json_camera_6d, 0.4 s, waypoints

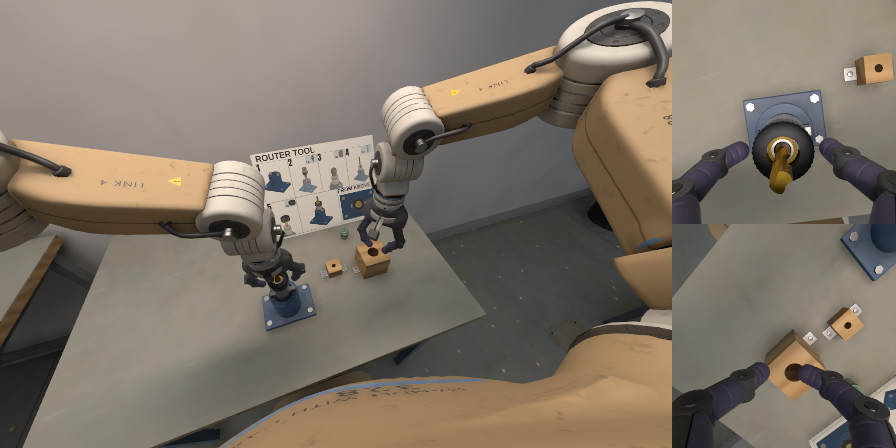R 102 53 550, 0 67 75, -88 -36 32, 23, tips 0 -20 146, 0 20 147. L -136 132 529, -5 51 86, 97 -16 15, 58, tips 0 38 145, 0 -37 146. Base. Head -17 48. Camera 645, 0 -67 -75
{"right": {"position": [0.102, 0.053, 0.550], "rotation": [-0.476, 0.655, -0.587, -0.880, -0.356, 0.316], "gripper": 0.023, "thumb": [0.000, -0.020, 0.146], "index": [0.000, 0.020, 0.147]}, "left": {"position": [-0.136, 0.132, 0.529], "rotation": [-0.218, -0.843, 0.492, 0.975, -0.162, 0.153], "gripper": 0.058, "thumb": [0.000, 0.038, 0.145], "index": [0.000, -0.037, 0.146]}, "base": [0.000, 0.000, 0.000], "head": [-0.305, 0.838]}

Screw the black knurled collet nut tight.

{"right": {"position": [0.102, 0.053, 0.550], "rotation": [-0.476, 0.655, -0.587, -0.880, -0.356, 0.316], "gripper": 0.023, "thumb": [0.000, -0.020, 0.146], "index": [0.000, 0.020, 0.147]}, "left": {"position": [-0.135, 0.131, 0.528], "rotation": [-0.820, -0.433, 0.375, 0.573, -0.613, 0.545], "gripper": 0.059, "thumb": [0.000, 0.037, 0.146], "index": [0.000, -0.037, 0.146]}, "base": [0.000, 0.000, 0.000], "head": [-0.305, 0.838]}
